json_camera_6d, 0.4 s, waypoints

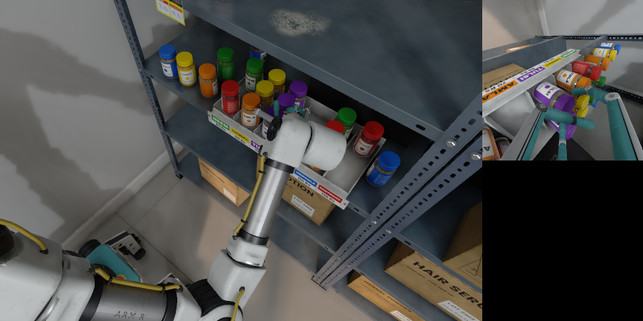R 77 -109 876, -24 -28 93, 6 -96 -28, 83, tips 0 54 154, 25 14 199, -53 30 199. Base. Camera 1573, 0 -52 -85
{"arm": {"position": [0.077, -0.109, 0.876], "rotation": [-0.968, 0.016, -0.249, 0.056, -0.958, -0.279], "gripper": 0.083, "thumb": [0.000, 0.054, 0.154], "index": [0.025, 0.014, 0.199], "middle": [-0.053, 0.030, 0.199]}, "base": [0.000, 0.000, 0.000]}

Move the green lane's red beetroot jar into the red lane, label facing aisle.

{"arm": {"position": [0.046, -0.144, 0.872], "rotation": [-0.934, -0.357, -0.016, 0.343, -0.884, -0.318], "gripper": 0.082, "thumb": [0.000, 0.054, 0.154], "index": [0.026, 0.015, 0.199], "middle": [-0.052, 0.030, 0.199]}, "base": [0.000, 0.000, 0.000]}
